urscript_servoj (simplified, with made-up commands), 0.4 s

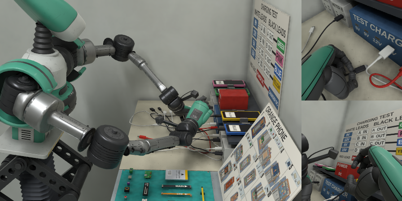R joints 74 20 -91 73 -123 -29 -148, 584 160 151, 24 89 -38, 43 26 87, 6, tips 17 31 106, 18 62 108, 6 43 74, -10 40 66, -21 39 60. L joints 96 54 -115 101 -138 71 -35, 570 295 -3, 33 -19 -92, -32 -94 8, 0, tips 18 -38 107, 19 -53 108, 7 -44 71, -10 -40 63, -21 -40 57. Torso joints 229. Base. Camera 503 -1185 714, -8 93 -36, 100 8 -2
right: servoj([1.2875, 0.3439, -1.5965, 1.2744, -2.1406, -0.5025, -2.5782])
right: rq_move(238)
right: set_thumb([0.017, 0.031, 0.106])
right: set_index([0.018, 0.062, 0.108])
right: set_middle([0.006, 0.043, 0.074])
right: set_ring([-0.010, 0.040, 0.066])
right: set_little([-0.021, 0.039, 0.060])
left: servoj([1.6716, 0.9361, -2.0041, 1.7619, -2.4082, 1.2345, -0.6086])
left: rq_move(255)
left: set_thumb([0.018, -0.038, 0.107])
left: set_index([0.019, -0.053, 0.108])
left: set_middle([0.007, -0.044, 0.071])
left: set_ring([-0.010, -0.040, 0.063])
left: set_little([-0.021, -0.040, 0.057])
set_torso([0.229])
set_base([0.000, 0.000, 0.0000])

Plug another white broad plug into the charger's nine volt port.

right: servoj([1.2880, 0.3429, -1.5969, 1.2729, -2.1407, -0.5025, -2.5772])
right: set_middle([0.006, 0.043, 0.075])
left: servoj([1.6696, 0.9389, -2.0021, 1.7595, -2.4036, 1.2475, -0.5937])
left: rq_move(254)
left: set_thumb([0.019, -0.047, 0.102])
left: set_index([0.021, -0.045, 0.103])
left: set_middle([0.007, -0.044, 0.068])
left: set_ring([-0.010, -0.041, 0.062])
left: set_little([-0.021, -0.040, 0.056])
set_base([0.000, 0.000, -0.0004])
